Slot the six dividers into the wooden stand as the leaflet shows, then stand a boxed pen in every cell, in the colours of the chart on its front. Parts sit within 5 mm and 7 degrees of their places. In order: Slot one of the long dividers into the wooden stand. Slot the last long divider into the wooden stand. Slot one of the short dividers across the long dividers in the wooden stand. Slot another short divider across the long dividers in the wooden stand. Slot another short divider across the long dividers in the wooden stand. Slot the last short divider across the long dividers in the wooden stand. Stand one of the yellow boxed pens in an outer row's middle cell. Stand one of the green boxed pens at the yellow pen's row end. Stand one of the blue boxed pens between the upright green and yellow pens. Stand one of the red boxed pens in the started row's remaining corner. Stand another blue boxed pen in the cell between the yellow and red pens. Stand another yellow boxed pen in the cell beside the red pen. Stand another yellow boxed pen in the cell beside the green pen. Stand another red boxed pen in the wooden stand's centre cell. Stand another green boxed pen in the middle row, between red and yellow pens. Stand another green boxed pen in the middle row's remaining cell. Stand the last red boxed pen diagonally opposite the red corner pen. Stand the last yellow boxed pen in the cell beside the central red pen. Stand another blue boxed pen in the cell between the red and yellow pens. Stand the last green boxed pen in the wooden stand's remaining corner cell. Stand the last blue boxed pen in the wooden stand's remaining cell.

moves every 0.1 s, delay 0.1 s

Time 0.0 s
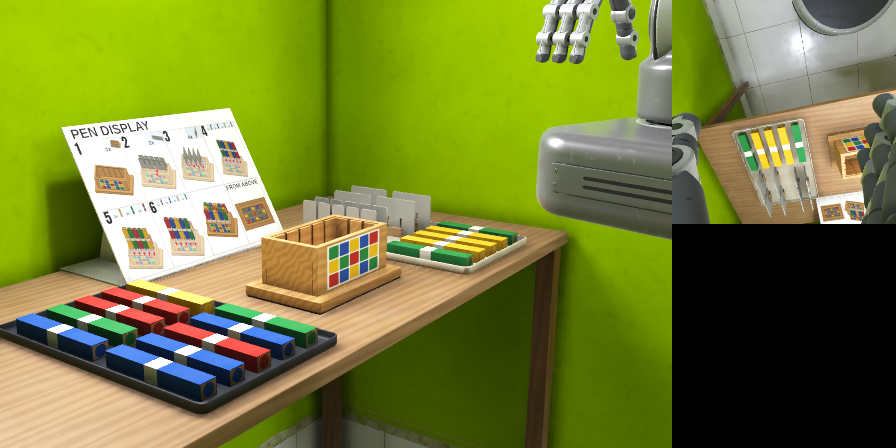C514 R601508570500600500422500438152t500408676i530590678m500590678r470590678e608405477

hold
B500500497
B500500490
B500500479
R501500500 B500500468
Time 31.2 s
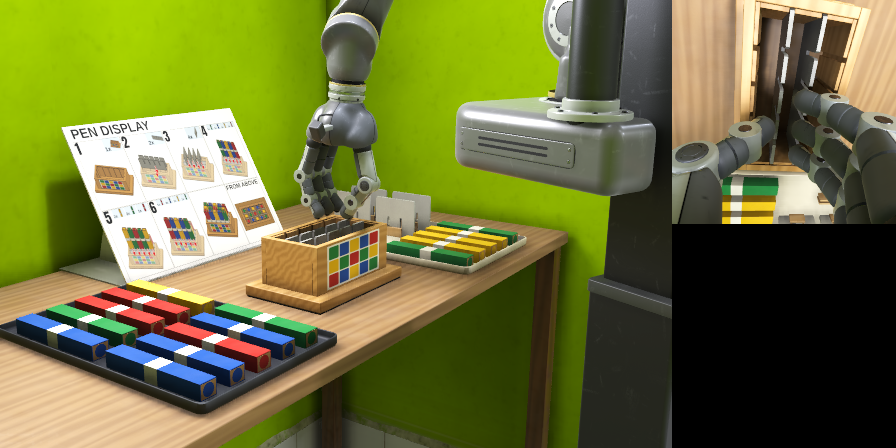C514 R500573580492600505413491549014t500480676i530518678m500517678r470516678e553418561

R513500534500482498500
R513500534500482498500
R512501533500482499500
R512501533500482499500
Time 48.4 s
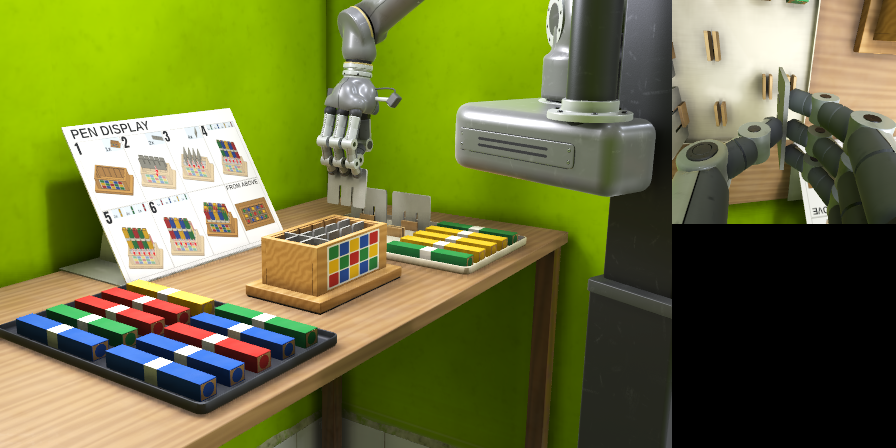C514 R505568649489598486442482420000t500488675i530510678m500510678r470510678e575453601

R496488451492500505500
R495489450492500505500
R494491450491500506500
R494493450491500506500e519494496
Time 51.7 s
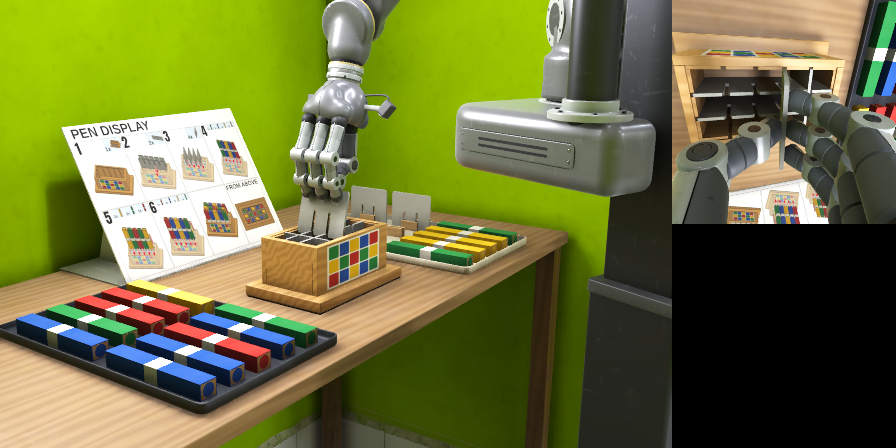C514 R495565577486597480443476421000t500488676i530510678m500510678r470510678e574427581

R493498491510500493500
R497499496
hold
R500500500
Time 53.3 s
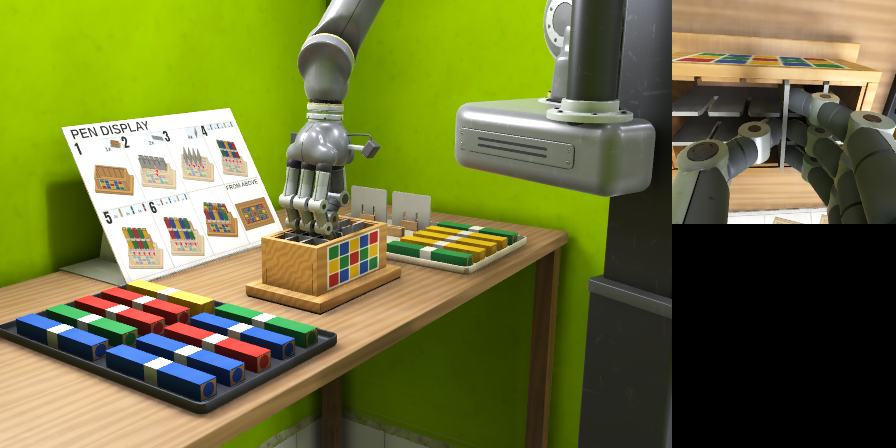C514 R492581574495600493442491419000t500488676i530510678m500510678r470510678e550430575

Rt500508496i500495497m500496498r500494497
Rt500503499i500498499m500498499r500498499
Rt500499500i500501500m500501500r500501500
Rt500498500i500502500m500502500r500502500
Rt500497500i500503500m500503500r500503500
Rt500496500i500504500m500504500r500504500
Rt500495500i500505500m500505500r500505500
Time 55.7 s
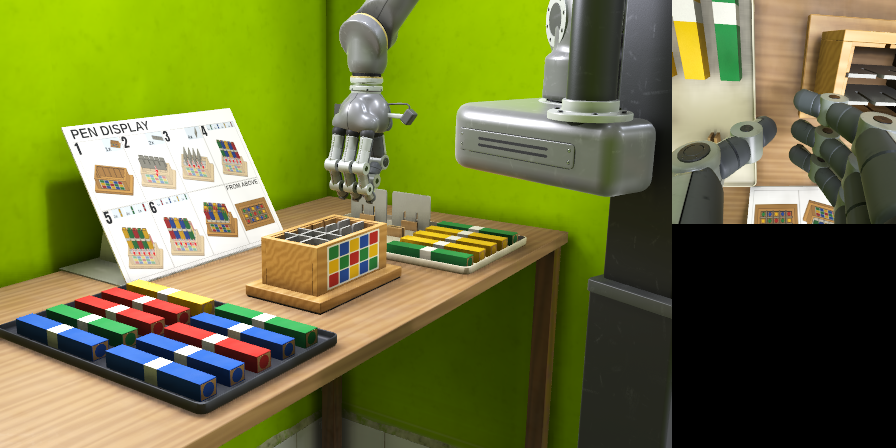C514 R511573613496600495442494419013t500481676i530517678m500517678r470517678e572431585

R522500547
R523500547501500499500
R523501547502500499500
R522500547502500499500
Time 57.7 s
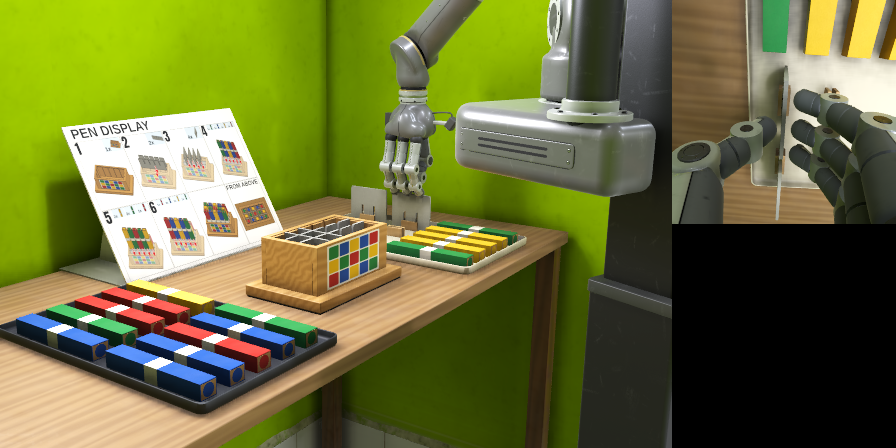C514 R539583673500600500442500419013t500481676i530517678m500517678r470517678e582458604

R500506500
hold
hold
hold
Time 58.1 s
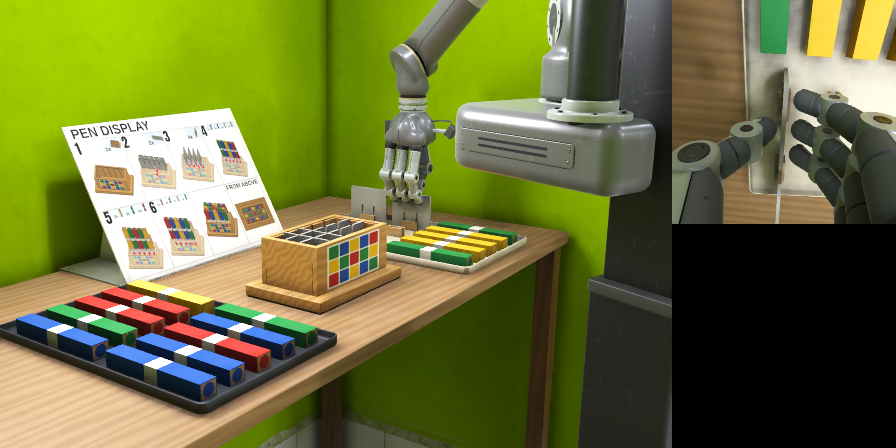C514 R539587673500600500442500419013t500481676i530517678m500517678r470517678e582460605

Rt500506500i500495500m500495500r500494500
hold
Rt500506500i500495500m500495500r500494500
Rt500506500i500495500m500495500r500494500
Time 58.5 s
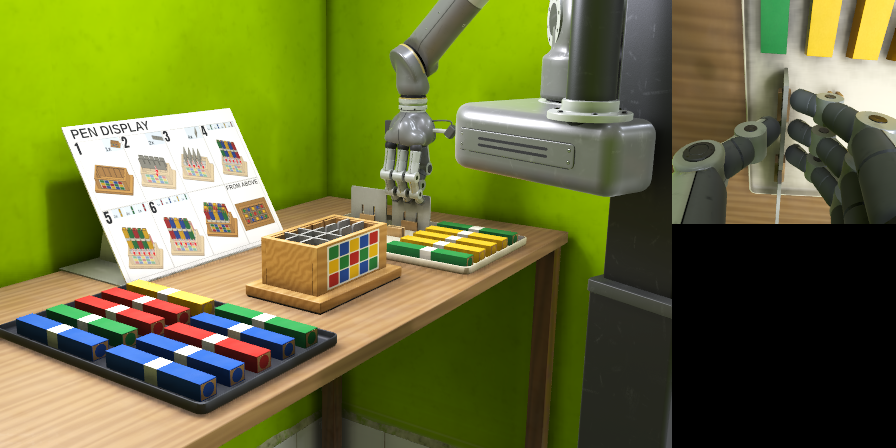C514 R539587673500600500442500419005t500485676i530513678m500513678r470512678e582460605

Rt500505500i500495500m500495500
Rt500502499i500499500m500499500r500498499
Rt500507496i500498498m500498498r500497497
Rt500511494i500495497m500496497r500494497
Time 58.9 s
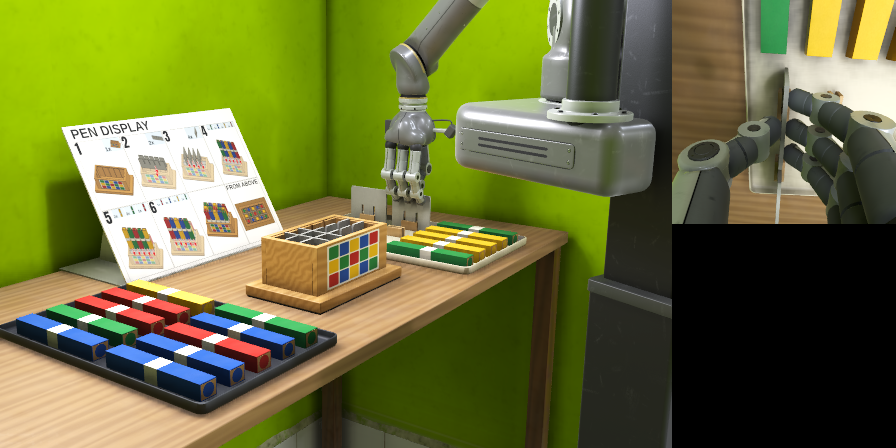C514 R539587673500600500442500419001t500486677i530512679m500511679r470510679e582460605

Rt500514494i500493497m500494497r500493497
Rt500512494
R500489500499500501500
R500470500498500501500
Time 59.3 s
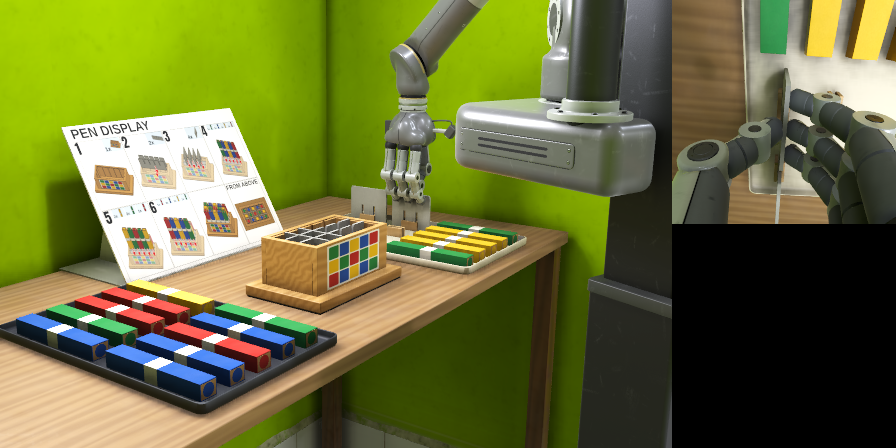C514 R539587673500600500442500419000t500488676i530511678m500511678r470510678e582460605

R496463490497500503500t500512495e510480491
R487470470494500505500e513478489
R482480457492500505500e511479489
R480483454492500505500
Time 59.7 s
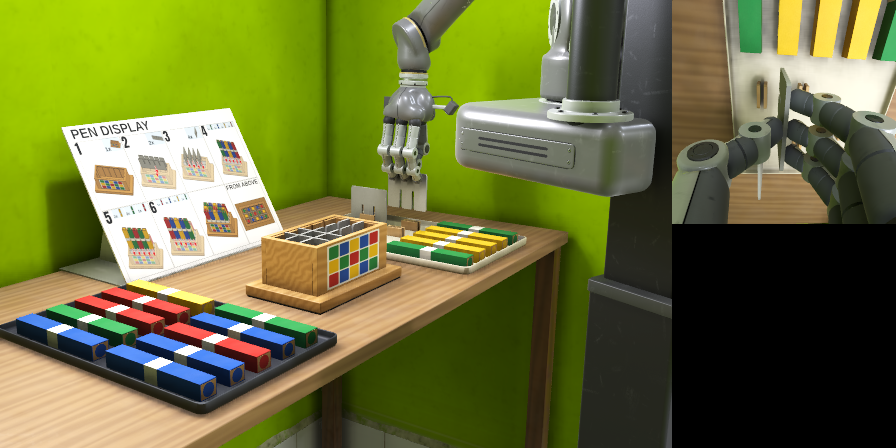C514 R536573664495600494442492419000t500488676i530511678m500511678r470510678e586452601

R480484452491500505500
R480485451491500506500
R479486451491500506500
R479487451491500506500
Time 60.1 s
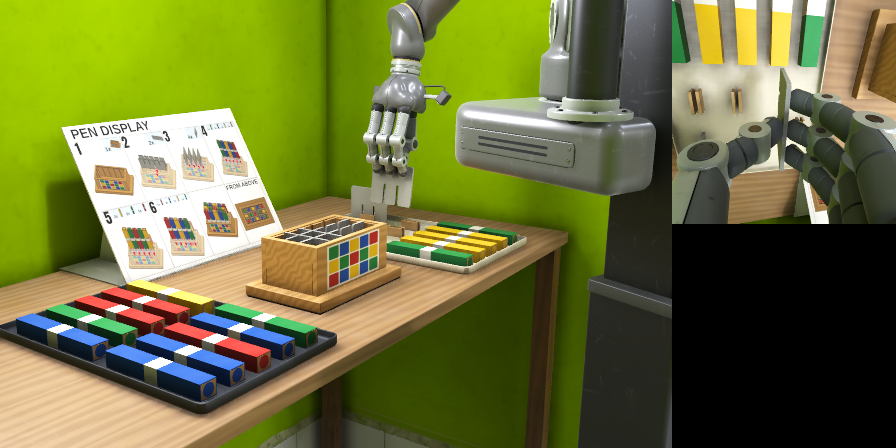C514 R527566643487598482443478421000t500488676i530511678m500511678r470510678e590443595

R478489451491500506500
R479492451491500506500
R479494451491500506500
R478496450491500506500
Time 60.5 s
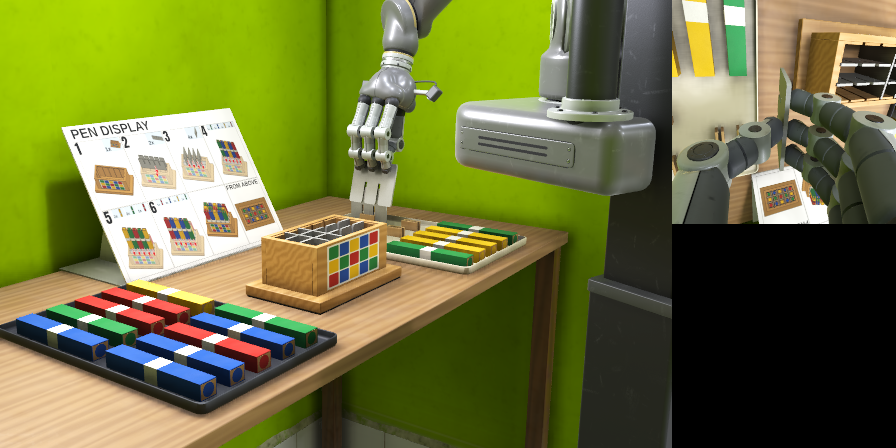C514 R517561621479593471446464424000t500488676i530511678m500511678r470510678e592438591

R478498450491500506500
R479499451492500506500
R482501456493501505500
R485504464494500504500
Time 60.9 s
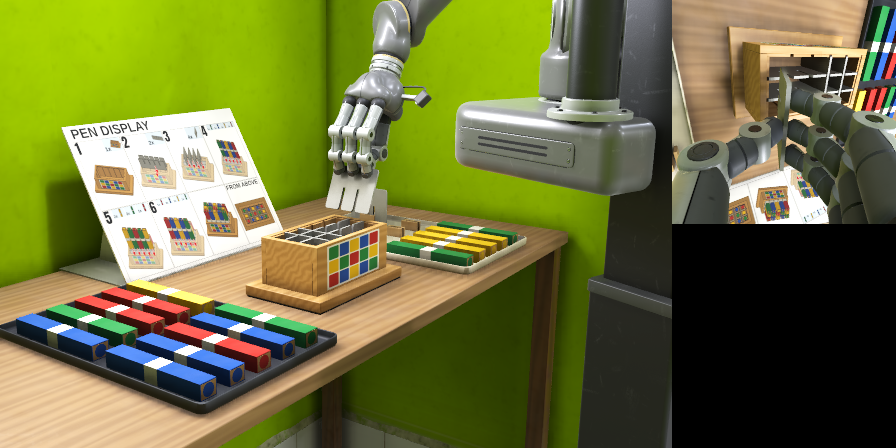C514 R508560599471587460449451429000t500488676i530511678m500511678r470510678e594437590

R488505474496500503500
R493506484
R496504490
R498502495
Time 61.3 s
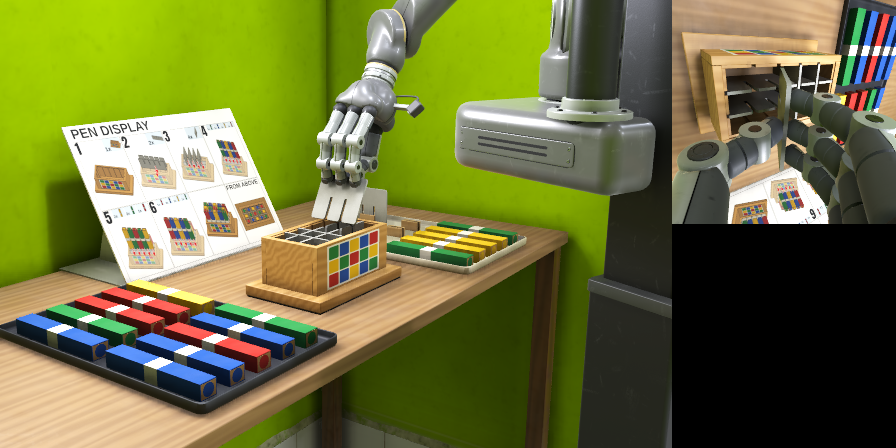C514 R503563589469585457450447432000t500488676i530511678m500511678r470510678e594438592

R499501498
hold
hold
hold
R500506501499499501500
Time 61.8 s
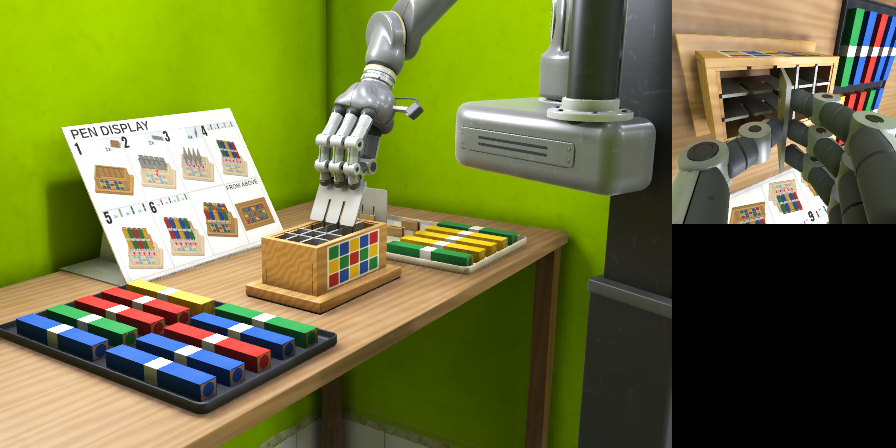C514 R503563588469584457450446432000t500488676i530511678m500511678r470510678e593439592

R501511502499498501500
R501509502
R500504501
R501501501
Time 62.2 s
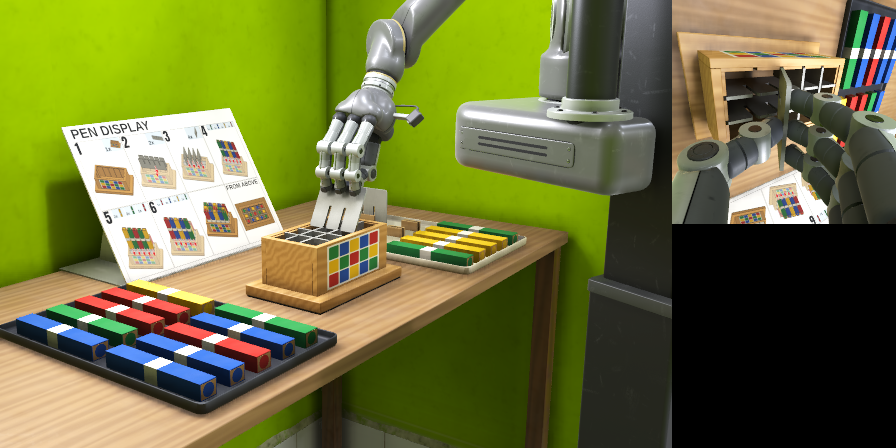C514 R503566589469584455452445431000t500488676i530511678m500511678r470510678e593442594

R502501503
R503502504
R502501502501500499500
R498498497506500495500
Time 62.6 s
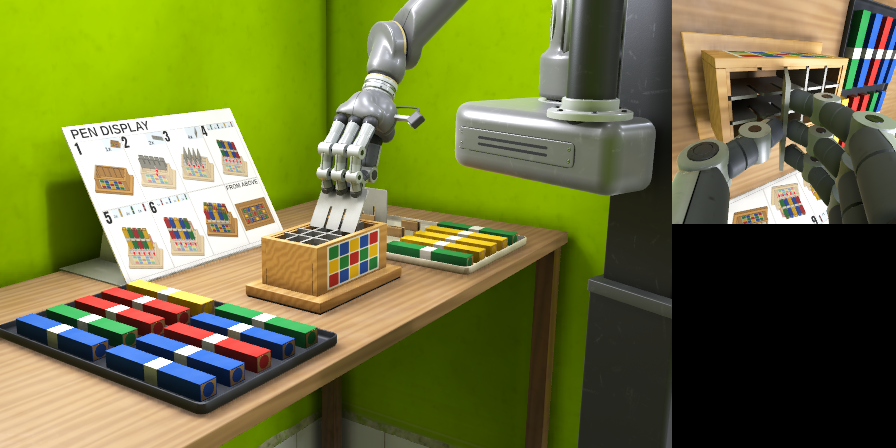C514 R504567590468584455452445431000t500488676i530511678m500511678r470510678e594442595

R494496492512500491500
R492495488515500489500
R491495487515500489500
R491497487514500490500
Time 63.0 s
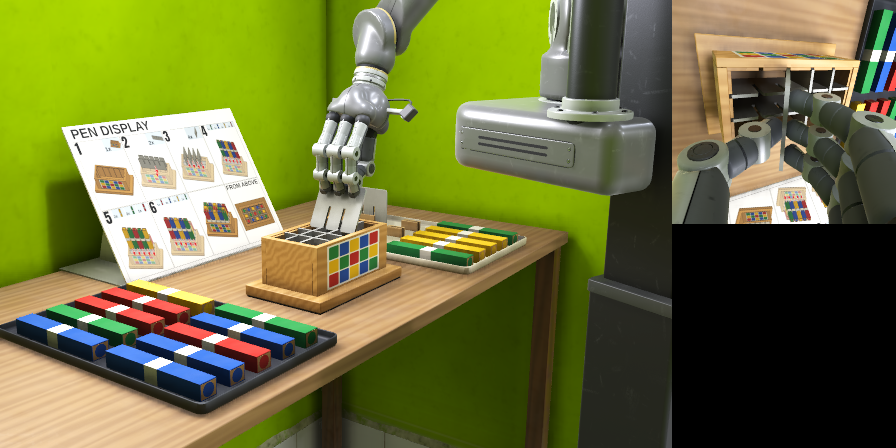C514 R502566587478592468447461424000t500488676i530511678m500511678r470510678e583432586

R490498487513500491500
R491498489512500491500
R493498491510500493500
R497499495506500496500
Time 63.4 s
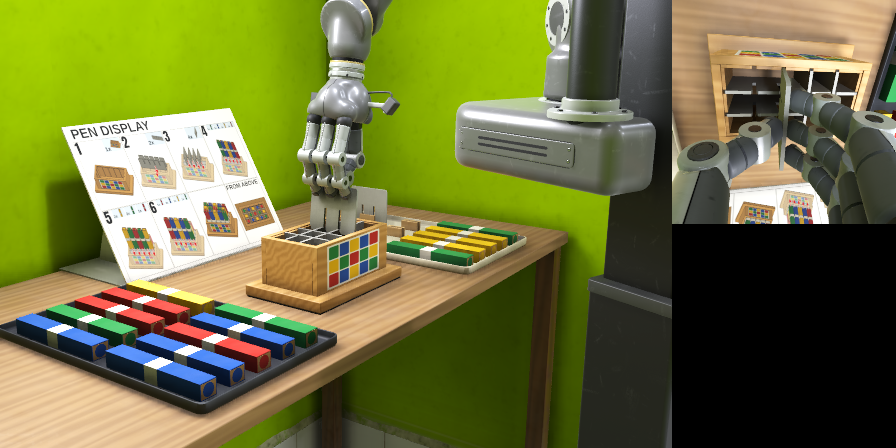C514 R499565583490598485444482419000t500488676i530511678m500511678r470510678e566422572

hold
Rt500511495i500492497
R500500500
R499502499
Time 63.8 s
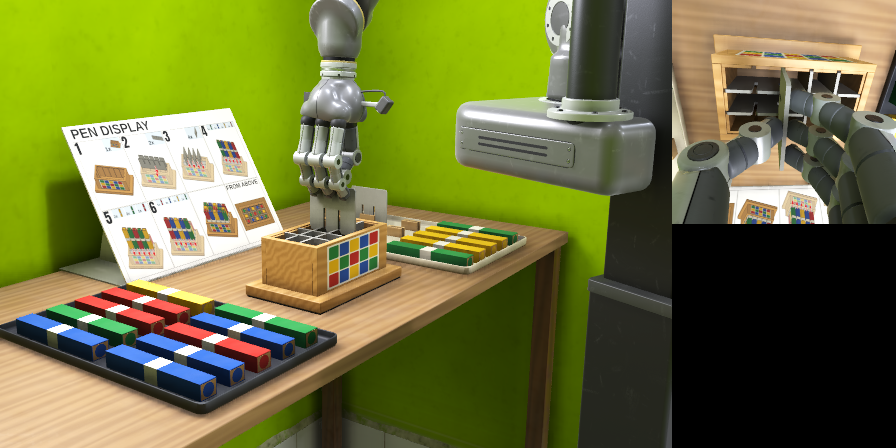C514 R498565581495600492443491419000t500488676i530511678m500511678r470510678e562420568

R499513499
R500524500
R500529500
R500528500501500500500
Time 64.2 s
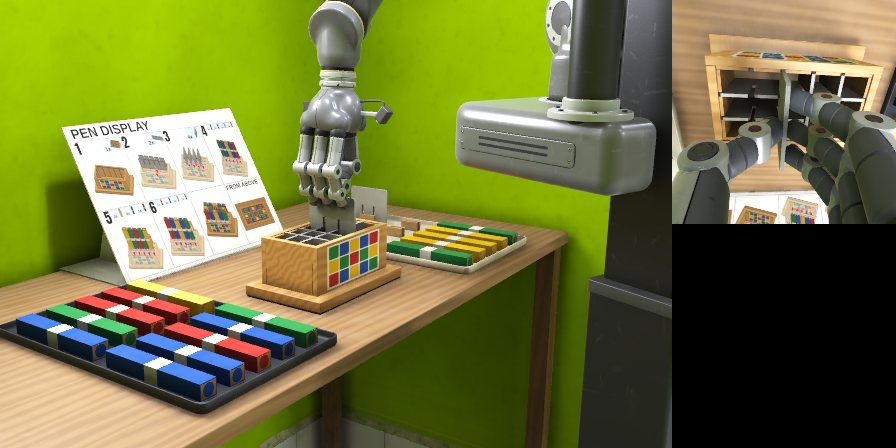C514 R497571581495600492443491419000t500488676i530511678m500511678r470510678e559423571

R500522500
R500515499
R501507500
R500502500
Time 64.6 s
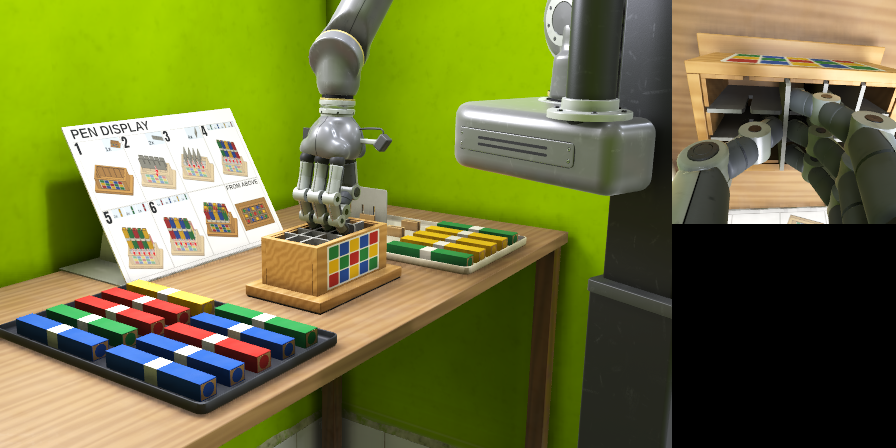C514 R497581581496600493443492418000t500488676i530511678m500511678r470510678e553428575

R500500500
hold
Rt500508496i500494497m500495498r500495498
Rt500503499i500498499m500498499r500498499
Rt500499500i500501500m500501500r500501500
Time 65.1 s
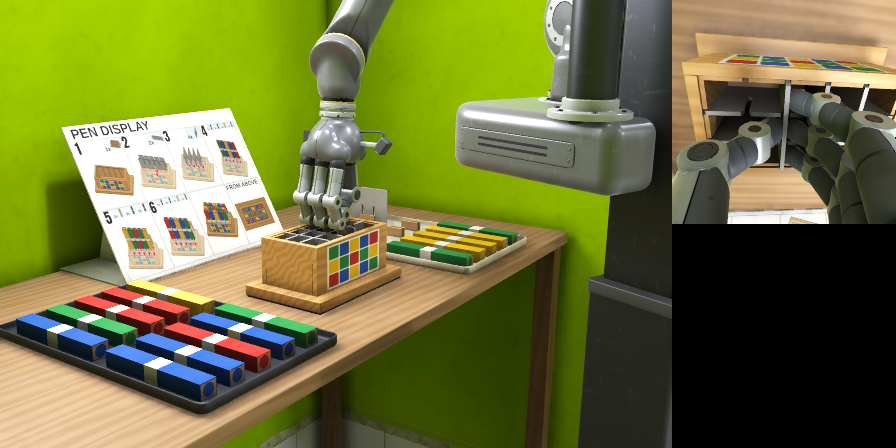C514 R497581581495600493443492418000t500488676i530511678m500511678r470510678e552428575

Rt500498500i500502500m500502500r500502500
Rt500497500i500503500m500503500r500503500
Rt500496500i500504500m500504500r500504500
Rt500495500i500504500m500504500r500505500
hold
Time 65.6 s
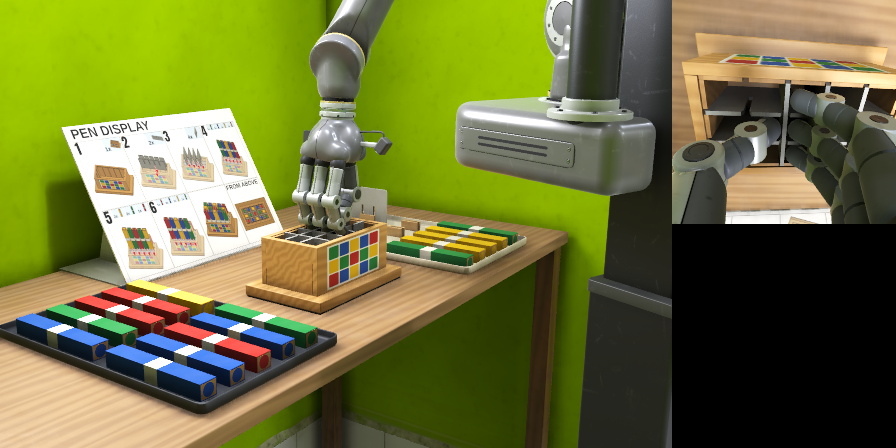C514 R497581581495600493443492418008t500484676i530515678m500515678r470514678e552428575

hold
hold
R500498500
R500487500
R501477503
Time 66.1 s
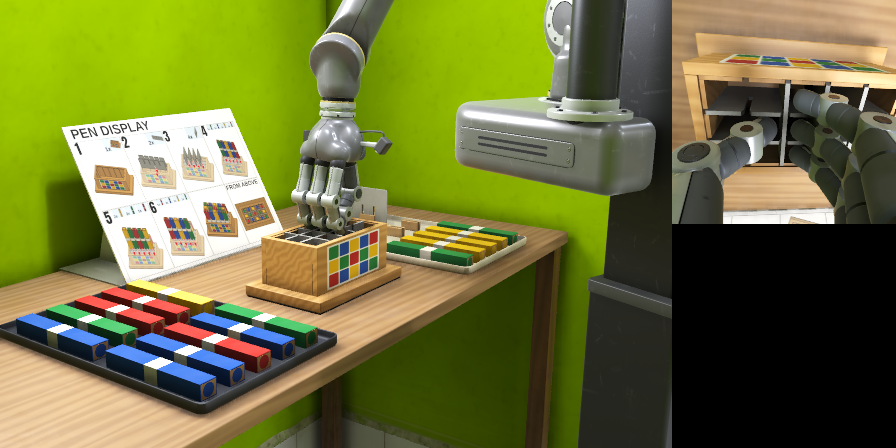C514 R497581581495600493443492418012t500481676i530517678m500517678r470517678e553428575

R504480515501500499500
R506488531
R507496543500500499500
R509499549
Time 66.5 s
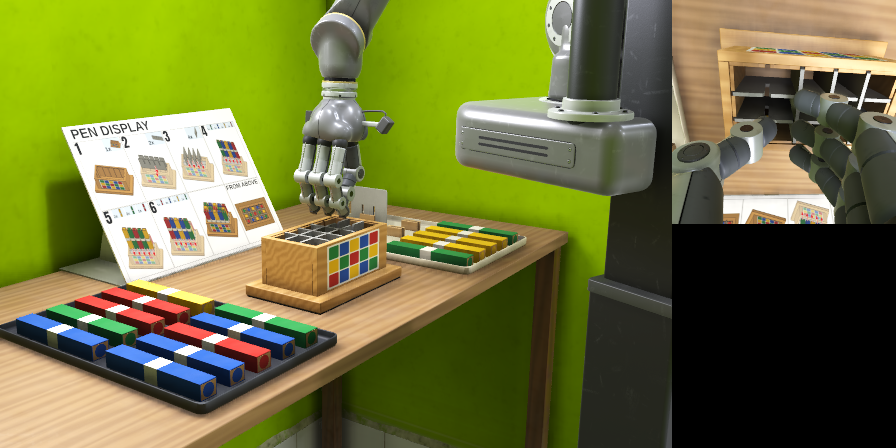C514 R499573585496600494443493418013t500481676i530517678m500517678r470517678e558425574

R510500551501500499500
R509500552
R509501551502500499500
R510501551
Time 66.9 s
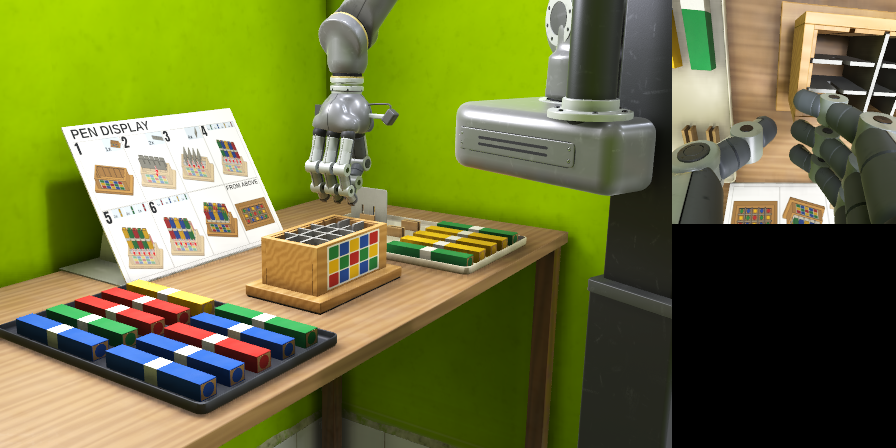C514 R503573610497600495443494418013t500481676i530517678m500517678r470517678e563430582

R509500551
R509500551502501500500
R509500551
R510500551502500499500
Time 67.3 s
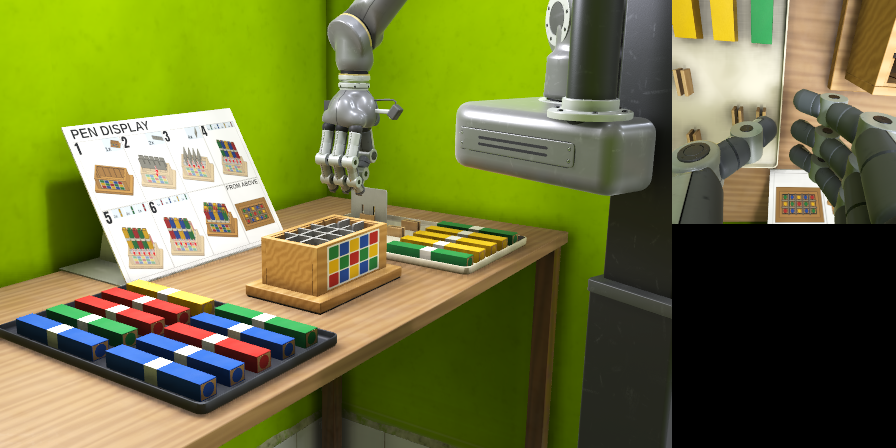C514 R507573633498600496442496418013t500481676i530517678m500517678r470517678e566438590

R510500551
R509500551
R509500550502501499500
R509501551
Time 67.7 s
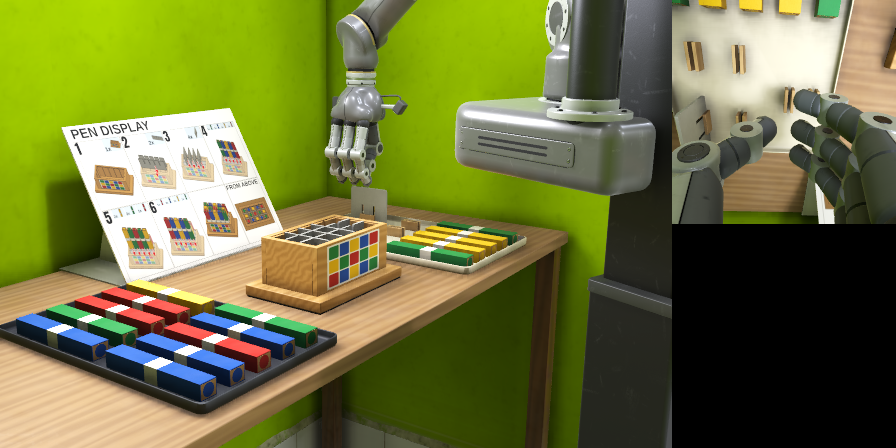C514 R511573656499600497442497418013t500481676i530517678m500517678r470517678e567448597

R508501550
R509502549502500500500
R508507542
R505511532
